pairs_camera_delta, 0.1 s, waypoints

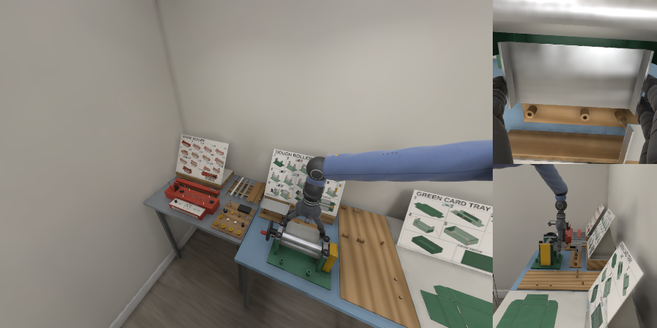R 278 314 807, 2 84 54, -91 -21 35, 152, tips 0 -92 176, 15 87 178, -15 87 178. Base. Camera 829, 0 -83 -56

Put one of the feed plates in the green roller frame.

position x=+0 y=+4 z=+3 rotation rx=+0.6 ry=-0.4 rz=+0.6 grip=-10 thumb thumb_x=+0 thumb_y=+27 thumb_z=+8 index index_x=+0 index_y=-20 index_z=+5 middle middle_x=+0 middle_y=-20 middle_z=+5 | base forward=+0 left=+0 turn_left=+0.0
